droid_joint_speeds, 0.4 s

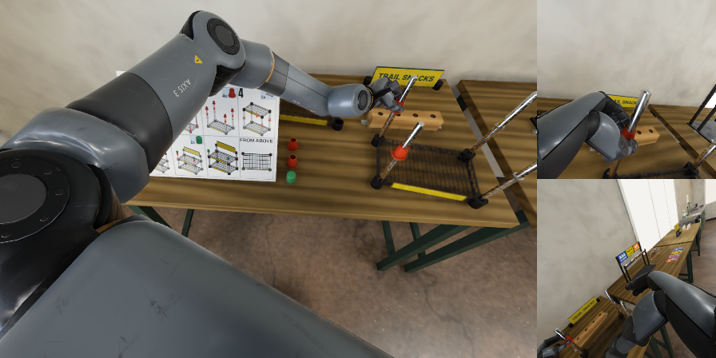R joints -9 41 47 131 -115 76 -114, 466 -345 411, 59 61 -53, 72 -70 0, 96, tips 17 -13 122, 29 106 123, 6 107 125, -13 40 67. L joints 83 32 -116 61 -26 -19 -150, 766 -34 173, 35 -75 -56, -92 -37 -9, 19, tips 17 -28 123, 25 -62 125, 6 -65 124, -14 -42 56. Torso joints 752. Base. Camera 110 32 642, 47 25 -85, 47 -88 0

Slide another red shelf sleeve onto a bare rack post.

[0.00, 0.00, 0.00, 0.00, 0.00, 0.00, 0.00, 0.00, 0.000, 0.000, 0.000, 0.000, 0.000, 0.000, 0.000, 0.000, 0.000, 0.000, 0.000, 0.000, 0.00, 0.00, 0.00, 0.00, 0.00, 0.00, 0.00, 0.74, 0.000, 0.023, 0.004, 0.000, -0.018, 0.003, 0.000, -0.013, 0.002, 0.000, 0.000, 0.000, 0.000, 0.000, 0.000, 0.000]
